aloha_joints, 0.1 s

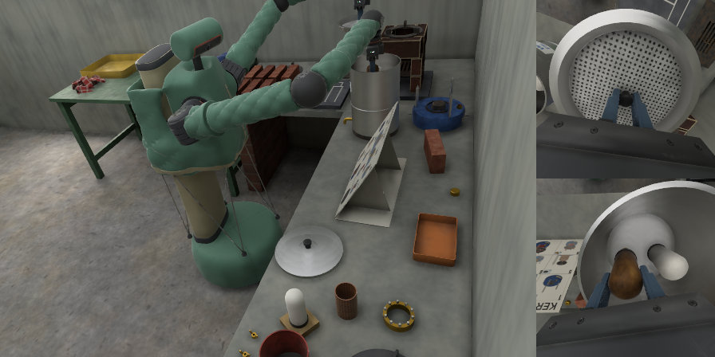R joints 107 10 -89 83 -74 96 -110, 762 177 306, 0 0 -100, -9 100 0, 49. L joints 147 64 -128 98 114 -102 28, 686 520 413, 0 0 -100, 0 100 0, 21. Torso joints 468. Camera 884 -1464 1002, -31 75 -58, 95 27 -17
[2.573, 1.115, -2.230, 1.708, 1.987, -1.784, 0.497, 0.19, 1.876, 0.170, -1.550, 1.455, -1.288, 1.667, -1.926, 0.44, 0.468]

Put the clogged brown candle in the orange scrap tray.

[2.573, 1.116, -2.230, 1.709, 1.986, -1.783, 0.497, 0.00, 1.929, 0.160, -1.522, 1.407, -1.244, 1.712, -1.912, 0.35, 0.469]
